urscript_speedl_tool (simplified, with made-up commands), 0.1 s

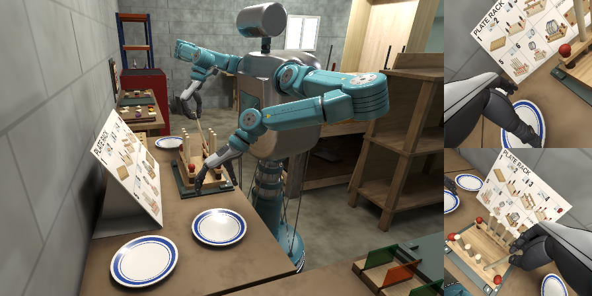R -100 282 987, 29 96 -4, -88 25 -41, 2, tips 15 38 124, 24 54 125, 6 57 125. L -10 411 671, 0 100 0, 95 0 32, 96, tips 15 12 123, 21 -106 124, 4 -106 125. Base. Camera 516, 0 39 92, 100 -1 0

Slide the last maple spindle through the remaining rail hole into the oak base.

right: speedl(in_tool([-0.005, 0.001, -0.001, -0.03, -0.08, 0.01]), a=5)
right: rq_move(255)
right: set_thumb([0.000, 0.000, 0.000])
right: set_index([0.000, 0.000, 0.000])
right: set_middle([0.000, 0.000, 0.000])
left: speedl(in_tool([0.000, 0.000, 0.000, 0.00, 0.00, 0.00]), a=5)
left: rq_move(0)
left: set_thumb([0.000, 0.000, 0.000])
left: set_index([0.000, 0.000, 0.000])
left: set_middle([0.000, 0.000, 0.000])
set_base([0.000, 0.000, 0.00])
